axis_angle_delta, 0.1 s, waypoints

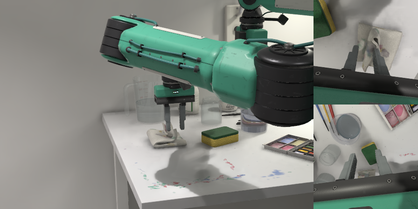R 701 52 206, 1 1 -100, -100 -6 -1, 40. L 723 275 50, -2 0 -100, 5 100 -1, 30. Camera -698 634 516, 94 -20 -26, -22 -98 -3

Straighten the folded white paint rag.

right position: 0.0 0.0 0.0; rotation: 0.33 -0.11 0.94 0.2
left position: -1.3 -1.4 5.6; rotation: -0.32 -0.91 0.26 0.6
